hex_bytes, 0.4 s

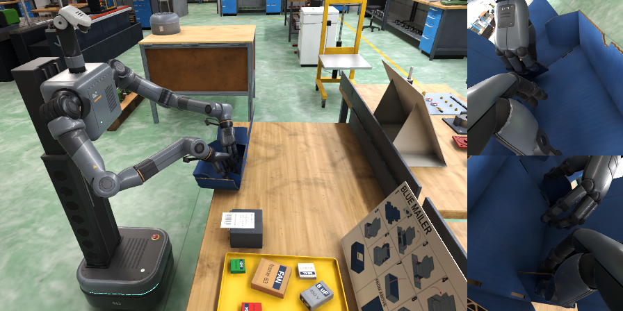R -51 789 1091, 42 86 -27, 50 2 86, 0, tips 16 38 123, 24 53 124, 6 53 125, -13 53 121. L -49 791 1253, 14 99 -4, -10 5 99, 95, tips 17 9 123, 29 -102 125, 6 -103 124, -17 -101 121. Base. Camera 843, -2 53 85, 100 4 0

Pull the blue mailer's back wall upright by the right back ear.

800800800800800800FFF8008008008008008008008008008008008008459784FC85E94B4EB000800800800800800800800800800800800800800800800
